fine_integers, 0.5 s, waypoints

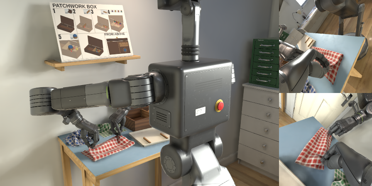R 439 60 51, 4 0 -100, -10 100 0, 0, tips 13 43 124, 23 43 123, 4 50 126, -10 43 56, -22 42 51. L 409 240 48, 4 0 -100, 50 86 2, 0, tips 16 -43 122, 23 -56 125, 6 -52 123, -10 -43 56, -22 -42 51. Base. Camera -632 683 604, 79 -56 -26, -58 -81 -2
43904,6022,5147,-1505,30997,-30,0,1324,4269,12428,2339,4320,12316,387,5000,12621,-995,4298,5589,-2185,4183,5080,40909,23981,4817,8109,29981,111,0,1622,-4290,12214,2270,-5648,12457,601,-5207,12302,-1011,-4279,5572,-2190,-4194,5091,0,0,0

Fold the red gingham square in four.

45614,6270,3700,-1699,31286,20,0,1693,6126,11673,2115,3896,12094,485,4006,12098,-1006,4323,5576,-2149,4184,5076,42354,24174,3576,8814,30111,22,0,1723,-5278,11813,2183,-5111,12228,575,-4962,12174,-1062,-4217,5618,-2122,-4110,5168,13,-19,-1
